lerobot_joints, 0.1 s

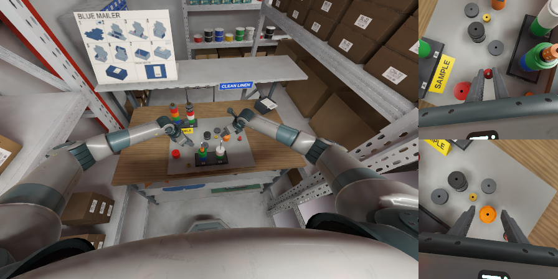R joints 46 34 -65 89 -134 63 20, 691 -172 75, 37 21 -91, 50 -87 0, 66. L joints 55 31 -82 90 -119 55 -4, 636 65 71, 20 -37 -91, -89 -46 0, 20. Torso joints 924. Base. Head -5 54. Camera 130 -6 799, 58 -5 -81, -9 -100 0
{"right_j1.pos": 45.9, "right_j2.pos": 34.2, "right_j3.pos": -64.8, "right_j4.pos": 88.9, "right_j5.pos": -133.7, "right_j6.pos": 62.7, "right_j7.pos": 20.1, "right_grip.pos": 52, "left_j1.pos": 55.1, "left_j2.pos": 30.7, "left_j3.pos": -81.7, "left_j4.pos": 89.8, "left_j5.pos": -118.9, "left_j6.pos": 54.8, "left_j7.pos": -3.5, "left_grip.pos": 16, "t1.pos": 923.5, "forward.pos": 0.0, "left.pos": 0.0, "turn_left.pos": 0.0, "pan.pos": -5.0, "tilt.pos": 54.0}

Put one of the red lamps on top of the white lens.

{"right_j1.pos": 45.9, "right_j2.pos": 34.2, "right_j3.pos": -64.8, "right_j4.pos": 88.9, "right_j5.pos": -133.7, "right_j6.pos": 62.7, "right_j7.pos": 20.1, "right_grip.pos": 52, "left_j1.pos": 57.8, "left_j2.pos": 29.9, "left_j3.pos": -80.2, "left_j4.pos": 97.9, "left_j5.pos": -121.9, "left_j6.pos": 62.0, "left_j7.pos": 8.0, "left_grip.pos": 13, "t1.pos": 923.5, "forward.pos": 0.0, "left.pos": -0.1, "turn_left.pos": 0.0, "pan.pos": -5.0, "tilt.pos": 54.0}
